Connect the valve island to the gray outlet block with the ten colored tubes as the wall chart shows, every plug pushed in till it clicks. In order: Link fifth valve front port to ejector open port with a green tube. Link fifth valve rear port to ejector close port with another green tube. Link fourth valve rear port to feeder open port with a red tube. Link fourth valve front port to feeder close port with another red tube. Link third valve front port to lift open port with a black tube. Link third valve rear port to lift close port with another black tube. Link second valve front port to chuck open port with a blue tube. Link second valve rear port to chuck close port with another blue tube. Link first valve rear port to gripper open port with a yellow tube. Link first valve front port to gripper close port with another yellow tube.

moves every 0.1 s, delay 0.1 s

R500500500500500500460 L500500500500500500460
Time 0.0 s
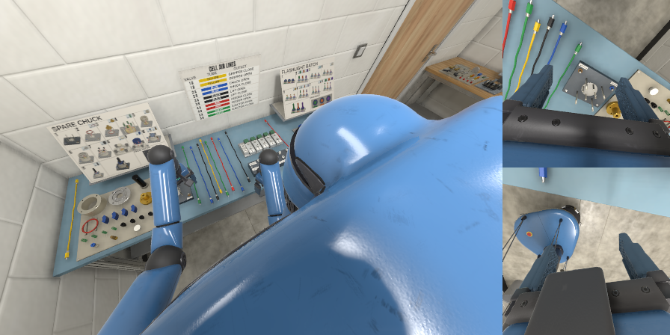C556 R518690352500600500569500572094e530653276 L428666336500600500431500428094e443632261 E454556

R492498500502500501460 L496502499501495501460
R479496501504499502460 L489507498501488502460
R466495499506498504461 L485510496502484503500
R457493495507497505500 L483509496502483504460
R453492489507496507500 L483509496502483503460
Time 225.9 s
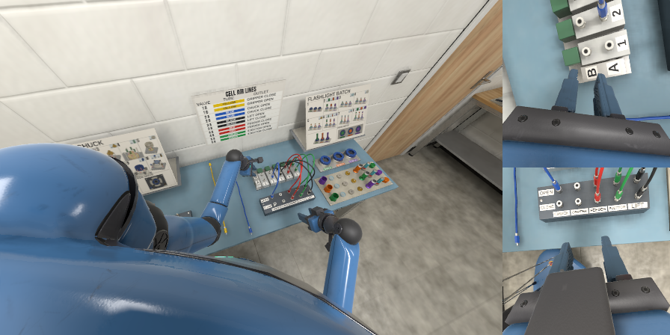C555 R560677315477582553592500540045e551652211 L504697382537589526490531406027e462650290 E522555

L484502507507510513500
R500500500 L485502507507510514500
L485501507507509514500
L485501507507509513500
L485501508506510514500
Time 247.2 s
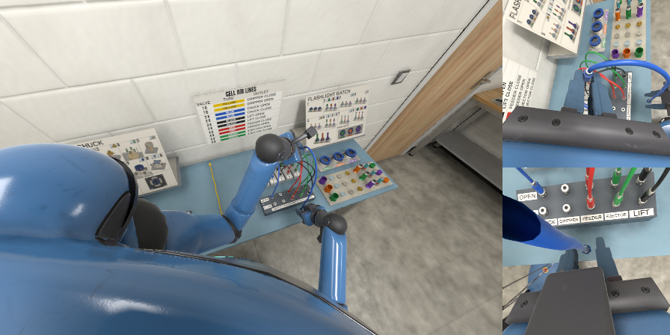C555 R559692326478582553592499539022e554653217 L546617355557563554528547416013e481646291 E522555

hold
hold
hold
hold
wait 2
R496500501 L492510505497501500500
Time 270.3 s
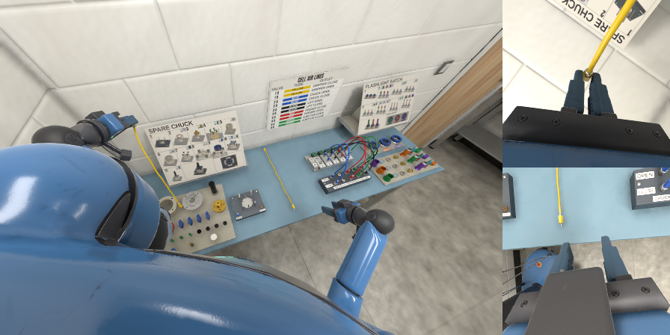C555 R586677323478582553592500539045e558653228 L400593366503547588413545479013e420640296 E522555

hold
hold
L515499502500504493500
L530499503500508486500
L534499503500509484500
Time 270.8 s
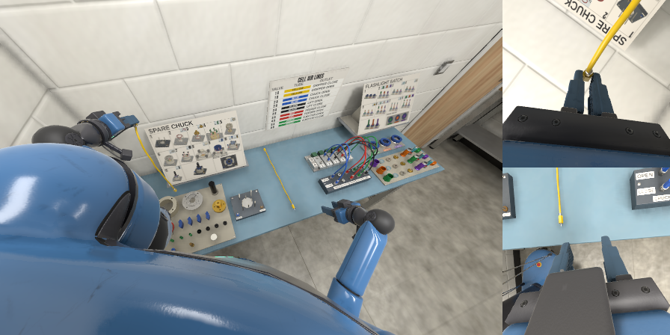C555 R586677323478582553592500539045e558653228 L402593366507547588415548481013e420640296 E522555

L534499503500510484500
L535499502498510483500
L534499501497509483500
L534498500496508484500
L535498500495508484500
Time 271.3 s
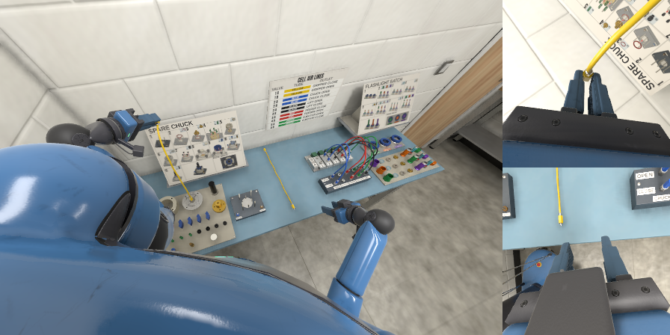C555 R586677323478582553592500539045e558653228 L422593368536542583432573493013e423642297 E522555

L536499500494508485500
L537499499494508485500
L538499499492507485500
L539500500490507486500
L541501501489506487500
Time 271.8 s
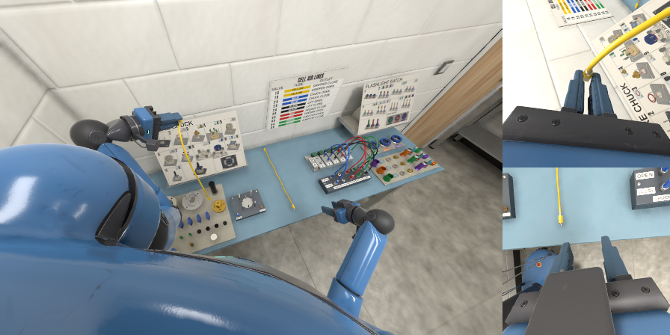C555 R586677323478582553592500539045e558653228 L442592368559537572455589491013e429643299 E522555

L543502502489505488500
L544503502488504490500
L544504502487502491500
L546505502486501491500
L547506502486500492500
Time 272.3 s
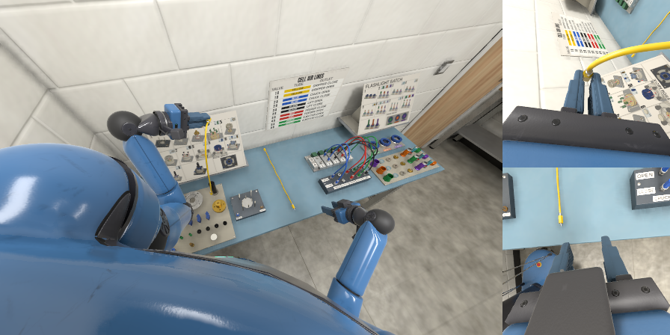C555 R586677323478582553592500539045e558653228 L466594369572538558473592473013e438643303 E522555

L549506502486499494500
L551507502485497495500
L551508502486495495500
L552508502486494496500
L552508502486493497500
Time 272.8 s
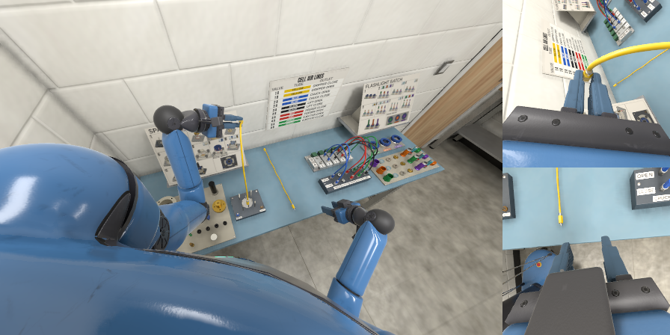C555 R586677323478582553592500539045e558653228 L494598370575543549486584447013e453644305 E522555

L551509501487492497500
L550509500488491497500
L550509499489491498500
L550510498489490498500
L550511497490490498500
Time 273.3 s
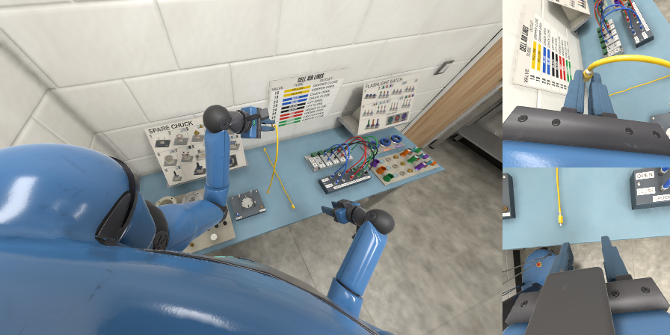C555 R586677323478582553592500539045e558653228 L523603371570552548500568427013e469643306 E522555

L550512496491490498500
L549512495491490498500
L543511494493491499500
L537510493495493500500
L531508492496494500500
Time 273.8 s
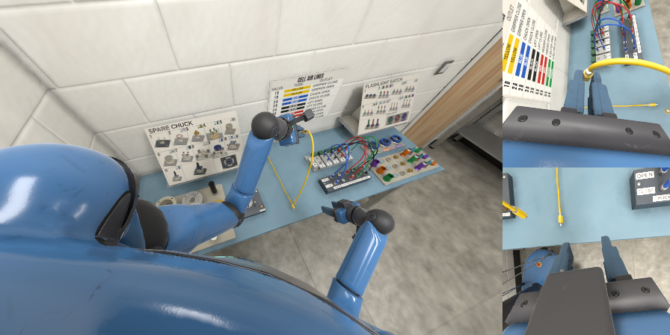C555 R586677323478582553592500539045e558653228 L548610369564558551515555418013e484641302 E522555

L526506492497495499500
L524507492498495499500
L524507493498496500500
L522507494497497500500
L519507496498497499500
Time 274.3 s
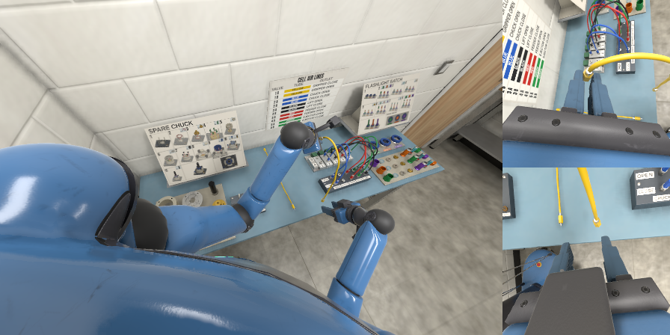C555 R586677323478582553592500539045e558653228 L565615364558562553525549417013e492639298 E522555

L511504498499498499500
hold
hold
hold
hold
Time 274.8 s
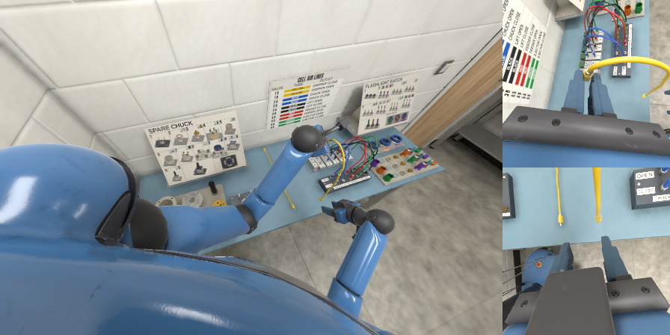C555 R586677323478582553592500539045e558653228 L571617363557562554528547416013e495638297 E522555

hold
hold
hold
hold
hold
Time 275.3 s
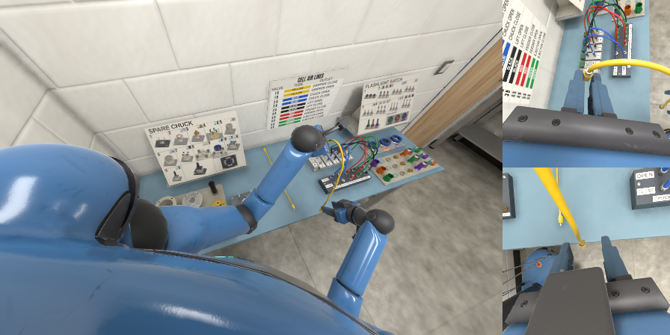C555 R586677323478582553592500539045e557653228 L571617363557562554528547416013e495638297 E522555

hold
B502498500
B507492500
L501501500 B513486500
B518480500
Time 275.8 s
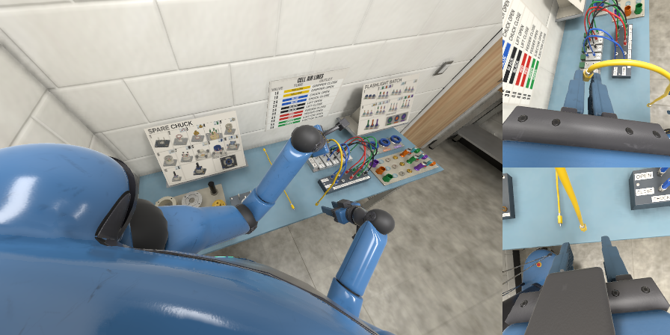C555 R587676323478582553592499539045e559653229 L571616363557562554528547416013e496638297 E522555

B523474499
B528469499
B531466500
B532464500
B533463499
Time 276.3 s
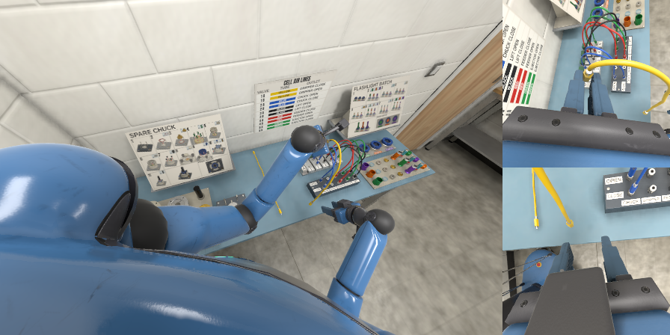C555 R586677323478582553592500539045e557653228 L570617363557562554528547416013e494638297 E522555

B533464499
B532465500
B529467500
B526471500
B522477500
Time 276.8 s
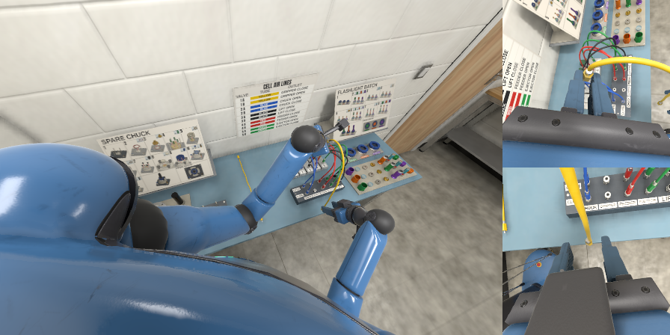C555 R586677323478582553592500539045e557653228 L570617363557562554528547416013e494638297 E522555

B517482499
B510488499
B505494500
hold
hold
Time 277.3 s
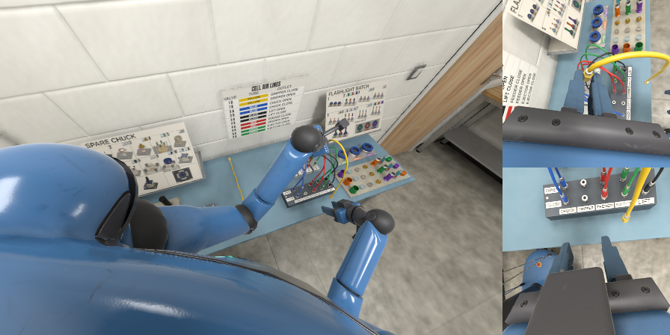C555 R585677323477582553592500539045e557653228 L570617363557562554528547416013e493638296 E522555

hold
hold
hold
hold
hold
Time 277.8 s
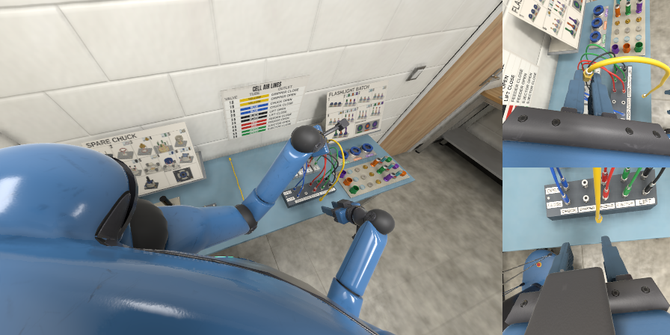C555 R586677323478582553592500539045e558653228 L571617363557562554528547416013e495638297 E522555

hold
hold
hold
hold
hold
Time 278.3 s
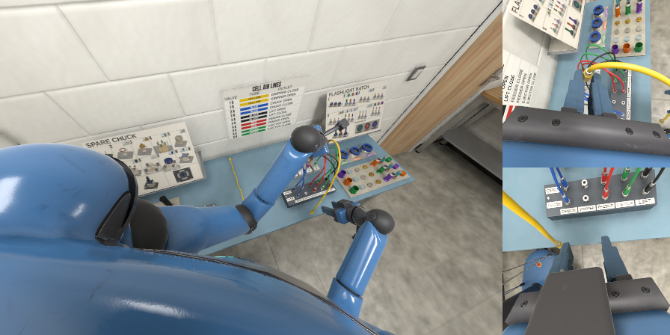C555 R586677323478582553592500539045e558653228 L571617363557562554528547416013e495638297 E522555

hold
hold
hold
hold
hold
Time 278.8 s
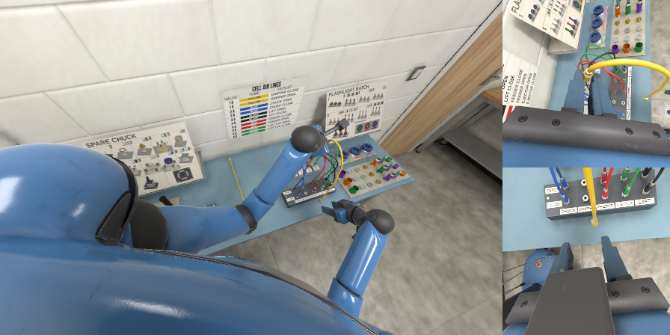C555 R586677323478582553592500539045e558653228 L571617363557562554528547416013e494638297 E522555

hold
hold
hold
hold
hold
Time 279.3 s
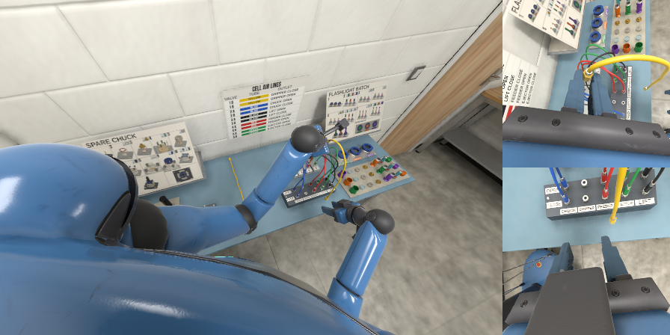C555 R586677323478582553592500539045e558653228 L571617363557562554528547416013e494638297 E522555

hold
hold
hold
hold
hold
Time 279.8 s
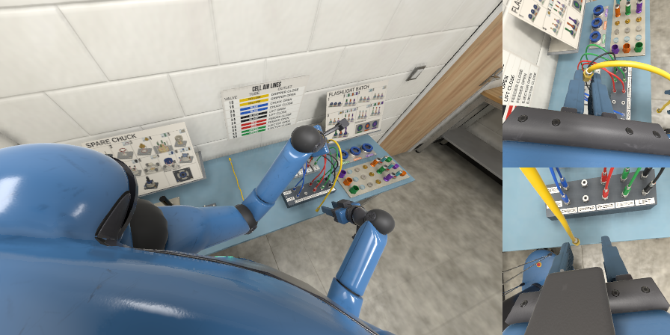C555 R586677323478582553592500539045e558653228 L571617363557562554528547416013e494638297 E522555

hold
hold
hold
hold
hold
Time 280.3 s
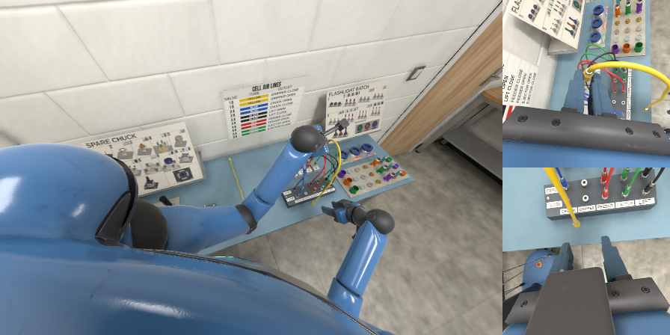C555 R586677323478582553592500539045e558653228 L571617363557562554528547416013e495638297 E522555

hold
hold
hold
hold
hold
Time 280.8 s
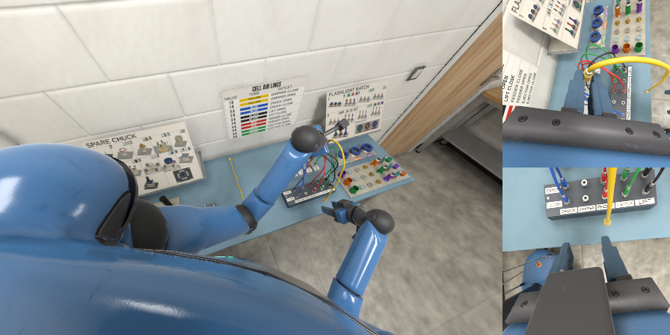C555 R586677323478582553592500539045e558653228 L571617363557562554528547416013e495638297 E522555

hold
hold
hold
hold
hold
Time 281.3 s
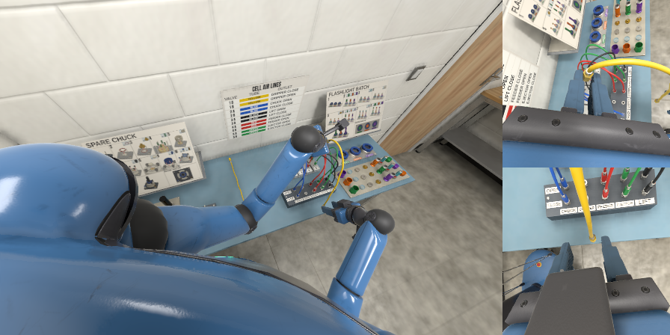C555 R586677323478582553592500539045e558653228 L571617363557562554528547416013e495638297 E522555

hold
hold
hold
hold
hold
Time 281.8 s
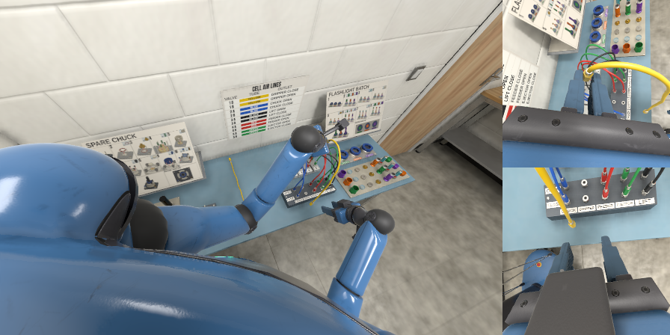C555 R586677323478582553592500539045e558653228 L571617363557562554528547416013e494638297 E522555

hold
hold
hold
hold
hold
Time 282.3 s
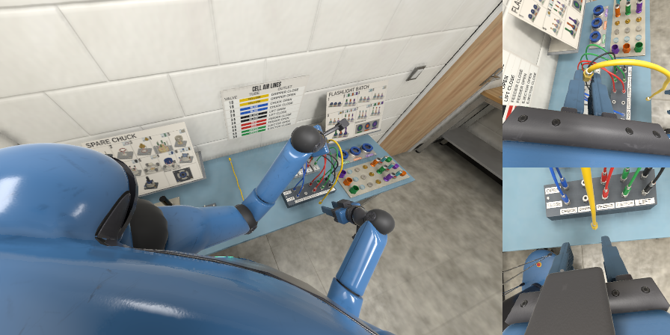C555 R586677323478582553592500539045e558653228 L571617363557562554528547416013e494638297 E522555

hold
hold
hold
hold
hold
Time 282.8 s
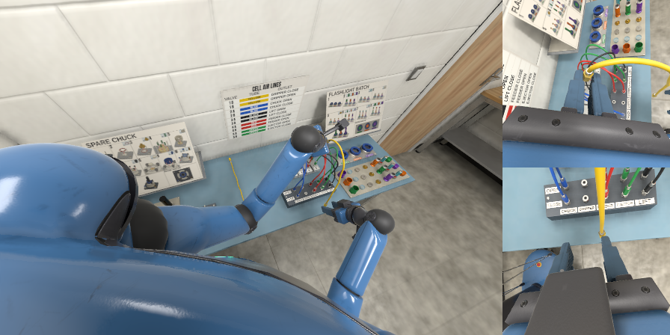C555 R586677323478582553592500539045e558653228 L571617363557562554528547416013e495638297 E522555

hold
hold
hold
hold
hold
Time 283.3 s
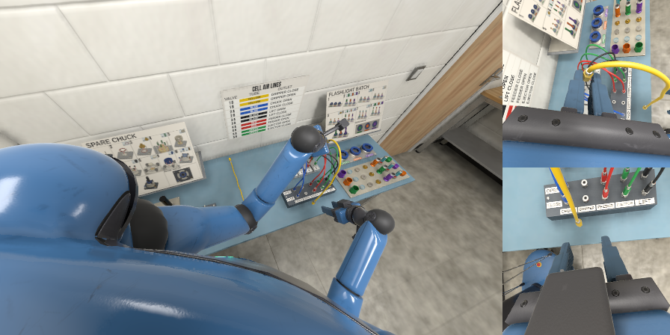C555 R586677323478582553592500539045e558653228 L571617363557562554528547416013e495638297 E522555

hold
hold
hold
hold
hold
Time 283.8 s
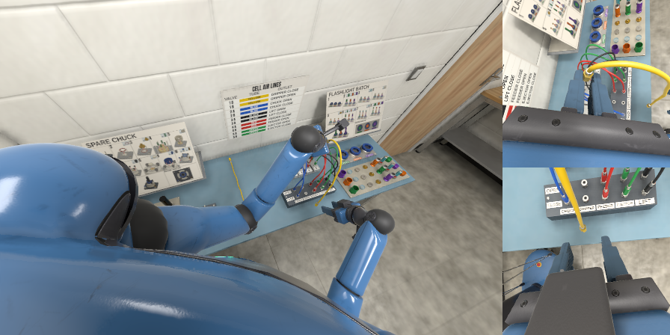C555 R586677323478582553592500539045e558653228 L571617363557562554528547416013e494638297 E522555

hold
hold
hold
hold
hold
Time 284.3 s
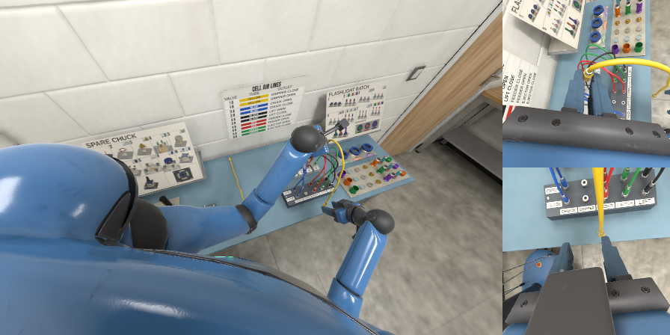C555 R586677323478582553592500539045e558653228 L571617363557562554528547416013e495638297 E522555

hold
hold
hold
hold
hold
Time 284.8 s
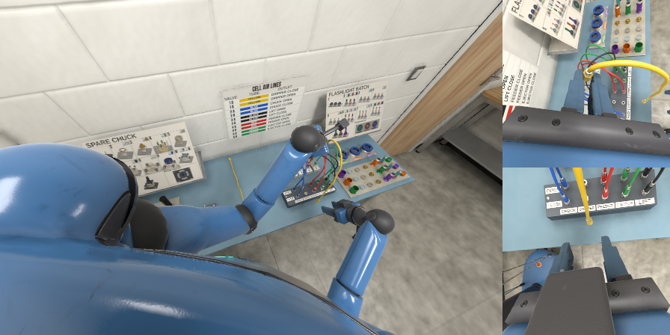C555 R586677323478582553592500539045e558653228 L571617363557562554528547416013e495638297 E522555

hold
hold
hold
hold
hold
